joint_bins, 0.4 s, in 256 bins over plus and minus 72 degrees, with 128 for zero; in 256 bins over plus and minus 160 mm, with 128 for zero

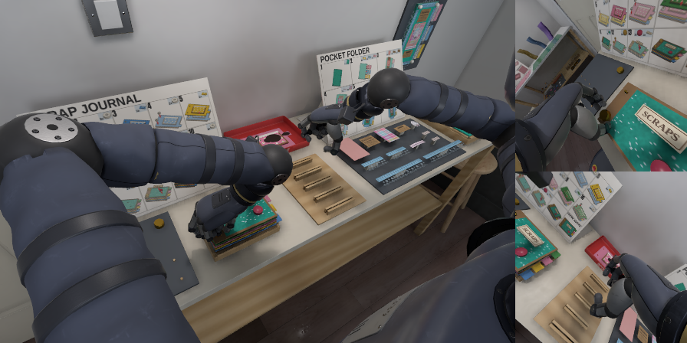R joints 77 63 -66 126 66 -78 46, 488 -215 172, 0 0 -100, 96 26 0, 24, tips 17 20 106, 17 74 108, 7 44 74, -10 40 66, -22 39 60. L joints 105 12 -114 110 88 -101 165, 441 85 81, 0 0 -100, -33 -94 0, 31, tips 15 -24 124, 23 -70 125, 6 -70 125, -10 -41 66, -21 -39 59. Torso joints 604. Base. Camera 106 206 598, 61 -39 -69, -50 -86 6

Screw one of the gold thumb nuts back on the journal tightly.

128 128 128 128 128 128 128 64 128 128 128 128 128 128 128 128 128 128 128 128 128 128 128 128 128 128 128 128 128 128 62 128 126 128 128 133 128 128 131 128 128 128 128 128 128 128 128 128 128 128
